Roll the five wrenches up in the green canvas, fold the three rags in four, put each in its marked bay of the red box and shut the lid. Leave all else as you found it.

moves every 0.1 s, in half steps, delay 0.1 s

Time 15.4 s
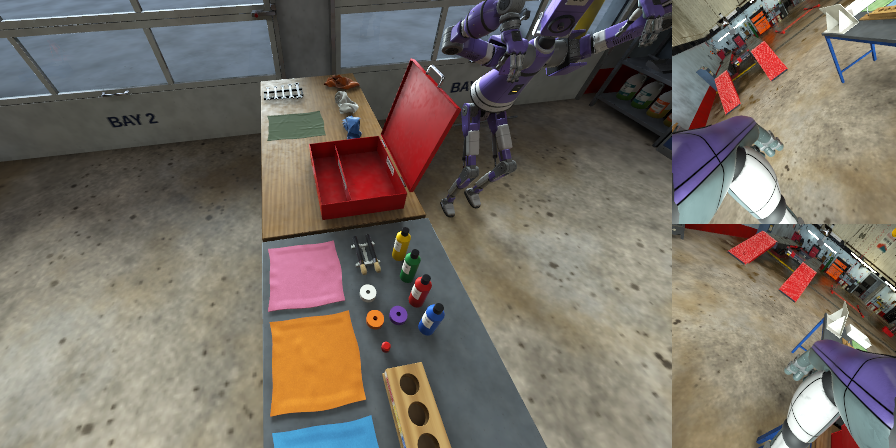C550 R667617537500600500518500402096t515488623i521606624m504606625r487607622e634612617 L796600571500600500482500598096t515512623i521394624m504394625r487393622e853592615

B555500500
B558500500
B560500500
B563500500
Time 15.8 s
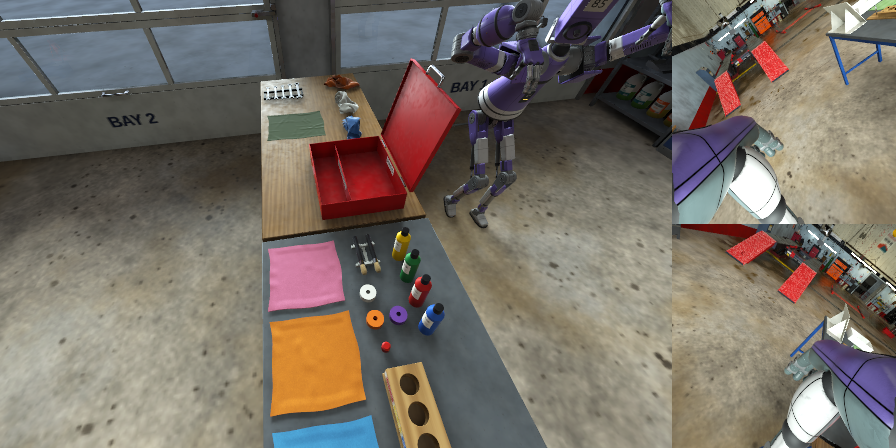C550 R671617516500600500518500402096t515488623i521606624m504606625r487607622e638612593 L800600549500600500482500598096t515512623i521394624m504394625r487393622e857592592

B563500500
B567500501
B568500501
B570500500
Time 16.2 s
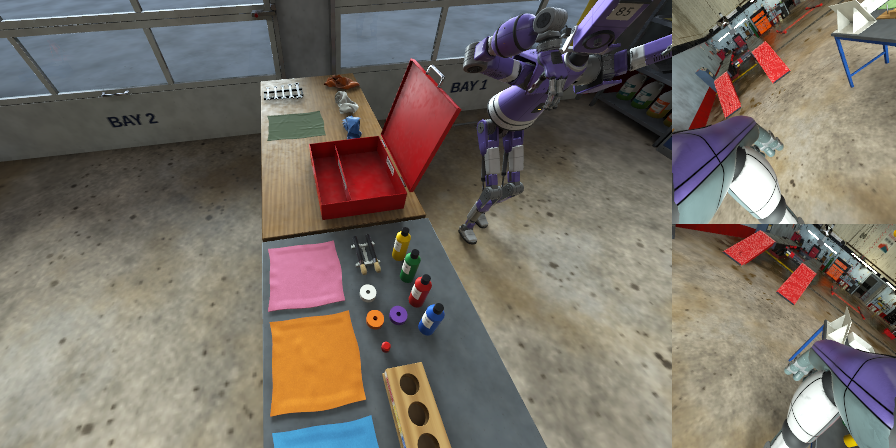C550 R677617484500600500518500402096t515488623i521606624m504606625r487607622e643612564 L806600518500600500482500598096t515512623i521394624m504394625r487393622e862592564

B571500500
B571500500
B573500501
B574500501
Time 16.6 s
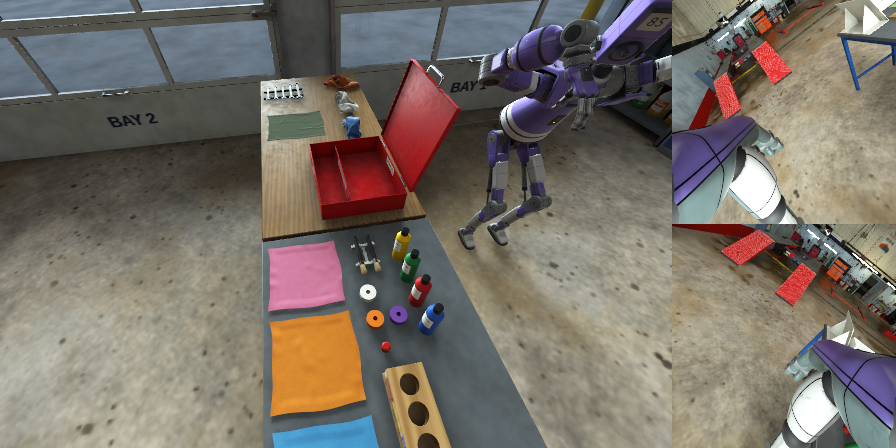C550 R683617453500600500518500402096t515488623i521606624m504606625r487607622e649612534 L812600487500600500482500598096t515512623i521394624m504394625r487393622e868592533

B574500500
B574500500
B574500500
B576500501
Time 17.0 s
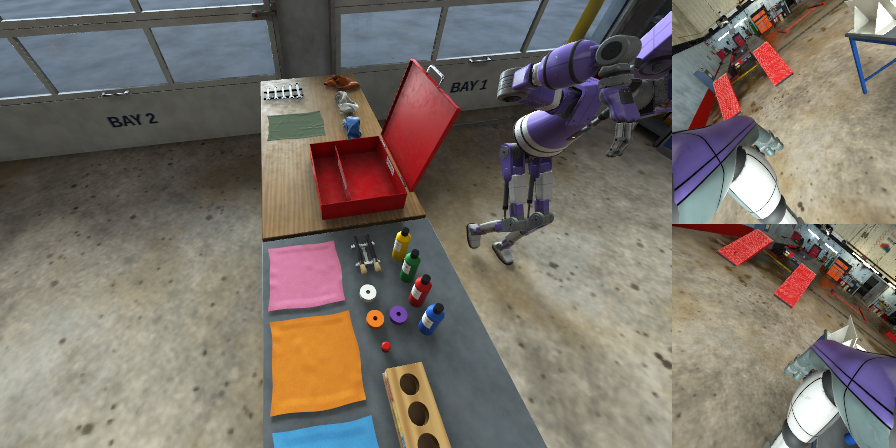C550 R689617420500600500518500402096t515488623i521606624m504606625r487607622e655612501 L818600454500600500482500598096t515512623i521394624m504394625r487393622e874592501

B574500501
B574500500
B576500500
B575500500
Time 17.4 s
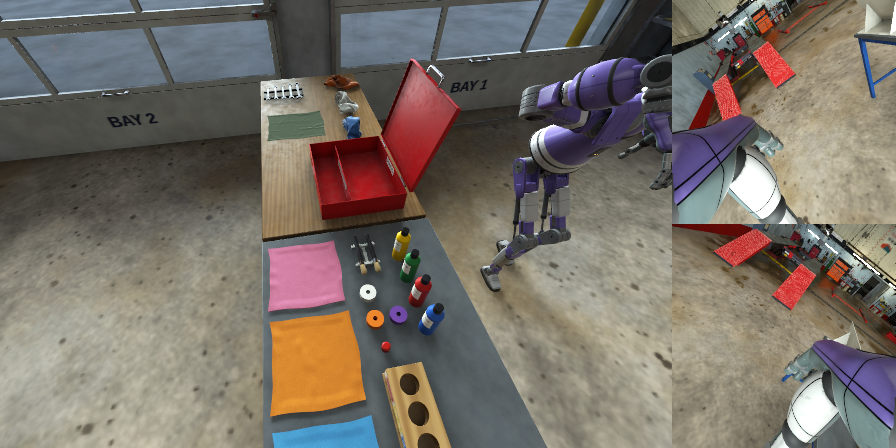C550 R695617388500600500518500402096t515488623i521606624m504606625r487607622e661612468 L824600422500600500482500598096t515512623i521394624m504394625r487393622e880592468

B574500501
B574500501
B572500500
B570500500
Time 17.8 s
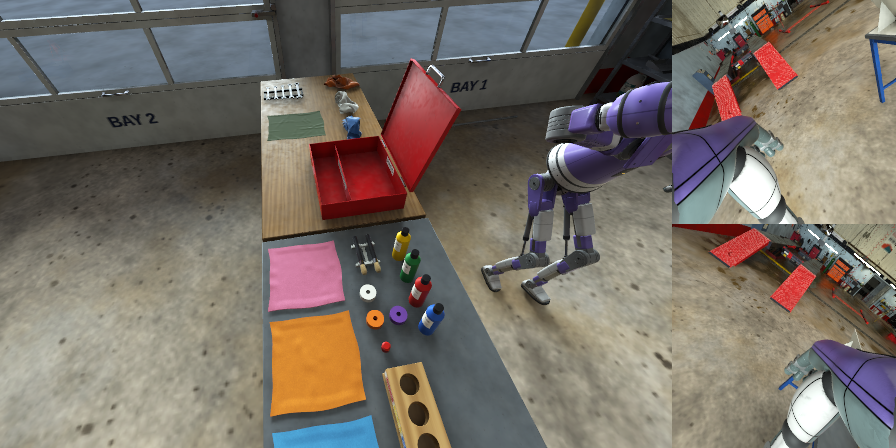C550 R701617355500600500519500402096t515488623i521606624m504606625r487607622e667612436 L830600389500600500481500598096t515512623i521394624m504394625r487393622e886592436

B568500500
B567500501
B566500501
B563500500
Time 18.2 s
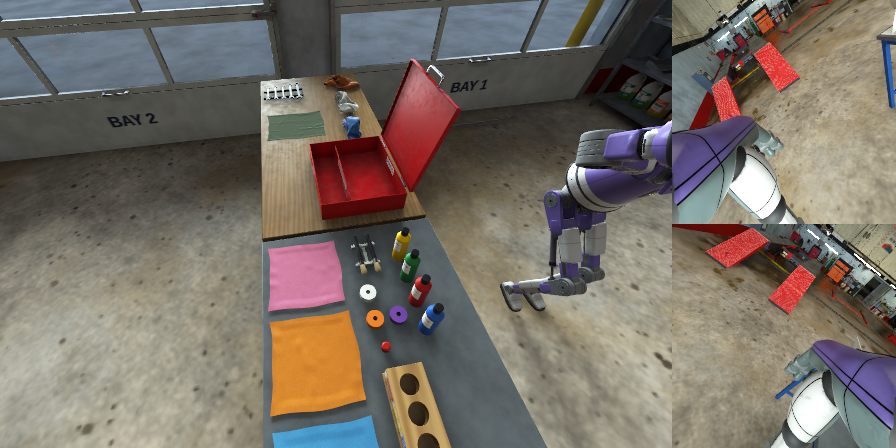C550 R706617328500600500519500402096t515488623i521606624m504606625r487607622e673612405 L836600363500600500481500598096t515512623i521394624m504394625r487393622e892592406

B561500500
B561500500
B557500500
B556500500
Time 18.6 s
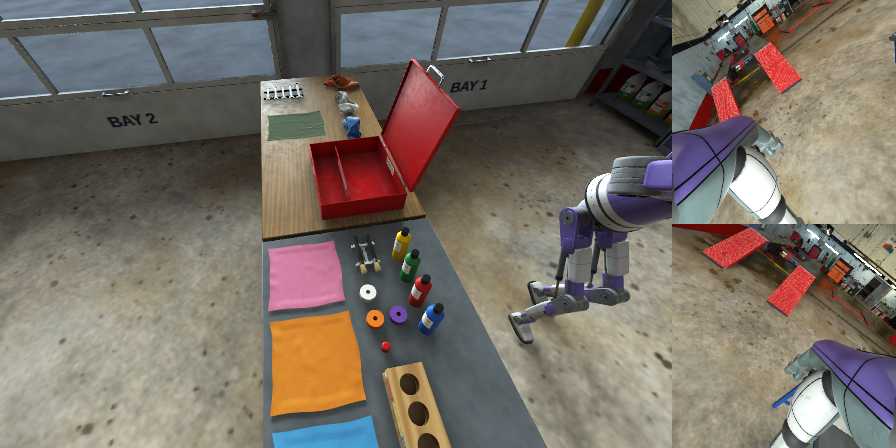C550 R712617298500600500519500402096t515488623i521606624m504606625r487607622e678612378 L841600333500600500481500598096t515512623i521394624m504394625r487393622e897592379

B554500501
B551500501
B547500500
B545500500
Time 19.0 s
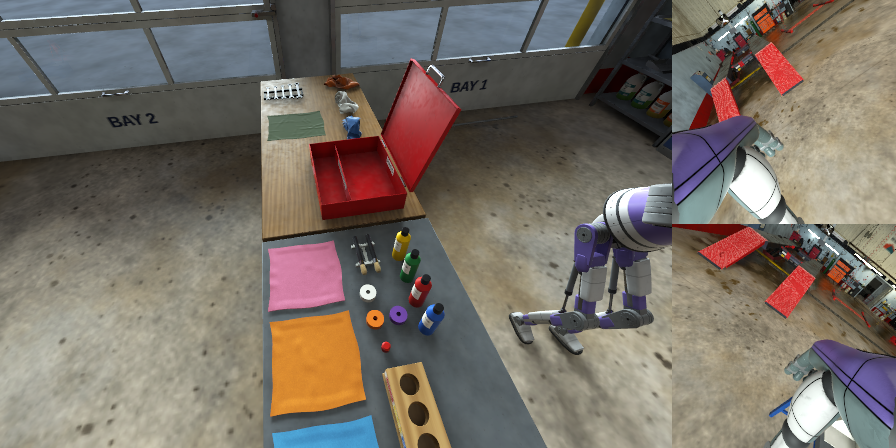C550 R717617275500600500519500402096t515488623i521606624m504606625r487607622e683612354 L846600309500600500481500598096t515512623i521394624m504394625r487393622e902592355

B542500500
B540500500
B537500500
B532501500
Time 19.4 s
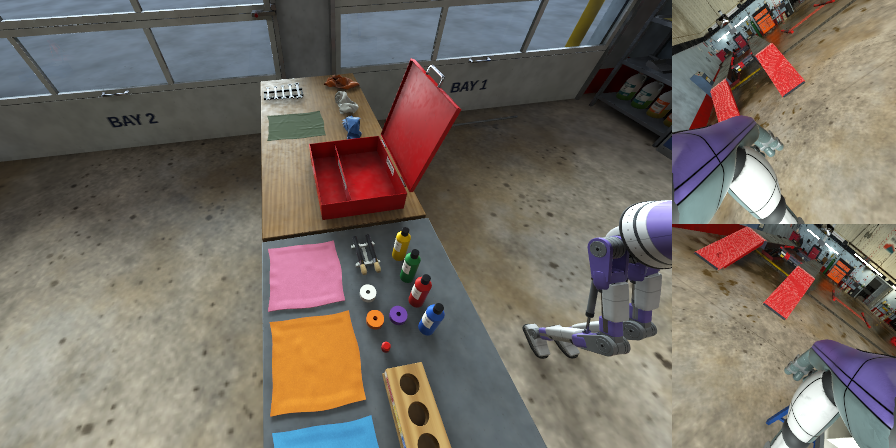C550 R720617257500600500519500402096t515488623i521606624m504606625r487607622e686612336 L849600292500600500481500598096t515512623i521394624m504394625r487393622e905592337

B530501500
B527500501
B523499501
B519500500
